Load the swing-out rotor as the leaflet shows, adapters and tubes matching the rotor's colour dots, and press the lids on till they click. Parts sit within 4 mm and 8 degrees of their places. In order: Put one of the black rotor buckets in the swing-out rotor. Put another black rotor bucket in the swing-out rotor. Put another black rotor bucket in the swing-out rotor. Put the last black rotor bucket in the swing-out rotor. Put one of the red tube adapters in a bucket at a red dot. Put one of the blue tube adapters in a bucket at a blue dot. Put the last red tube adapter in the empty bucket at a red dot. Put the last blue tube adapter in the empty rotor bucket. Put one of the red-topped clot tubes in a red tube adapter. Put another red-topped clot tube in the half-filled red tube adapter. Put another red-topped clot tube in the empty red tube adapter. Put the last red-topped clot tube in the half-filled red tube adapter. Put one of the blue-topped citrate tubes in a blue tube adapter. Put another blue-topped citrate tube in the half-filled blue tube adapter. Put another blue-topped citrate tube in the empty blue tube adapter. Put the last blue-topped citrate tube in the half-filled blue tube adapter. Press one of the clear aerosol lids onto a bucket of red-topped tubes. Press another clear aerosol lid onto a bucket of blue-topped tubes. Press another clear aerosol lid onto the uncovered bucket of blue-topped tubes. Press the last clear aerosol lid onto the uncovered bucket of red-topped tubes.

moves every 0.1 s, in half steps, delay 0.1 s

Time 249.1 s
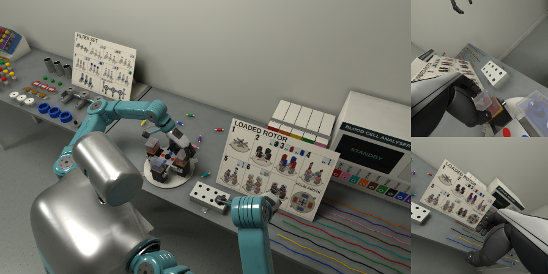C548 R540694351500600500571500571051t515514624i521579625m504580625e528698283 L475739445502600500411502546034t515478624i521429625m504429625e390713482

Lt503469490
hold
hold
L500508500t504463486i500524492m500515495
L500514500t505456481i499530489m500518494
L500520500t506455479i499530488m500518493
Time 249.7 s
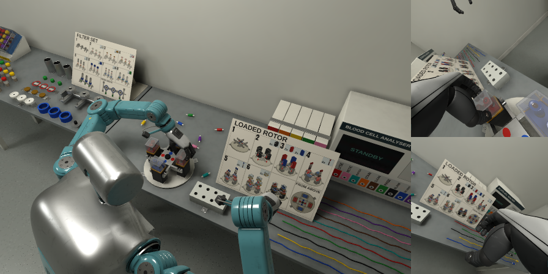C548 R539694350500600500571500571051t515514624i521579625m504580625e528698283 L475740445503600500411502545033t515478624i521429625m504429625e390714482

L500526500m501518493
L502530501t506455479i500530488
L500536500
hold
hold
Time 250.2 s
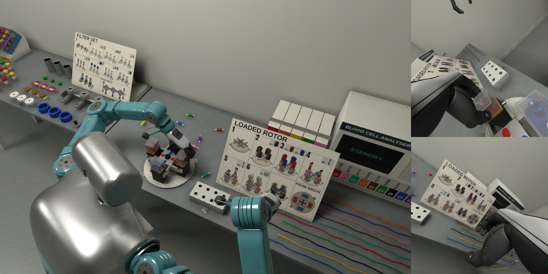C548 R539694350500600500571500571051t515514624i521579625m504580625e528698283 L475740444504600501411503546033t514478624i518430624m504430625e390714482

hold
L500516503
L500502503t505464487i502523493m501513496
L502498501t501487498i501508499m500505499
L502498501t499500500i499500500m500499500
Lt499501500i499499500
